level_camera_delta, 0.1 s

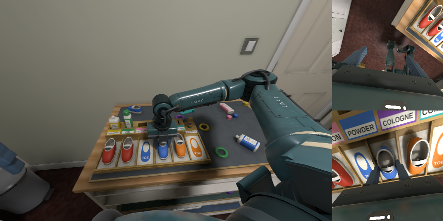R -15 408 308, 0 100 2, 100 0 9, 42. L -342 210 83, 0 100 0, 90 0 43, 110. Base. Camera 462, 0 59 81, 100 0 0

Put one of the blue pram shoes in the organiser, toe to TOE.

R500500500501500500513 B500500500
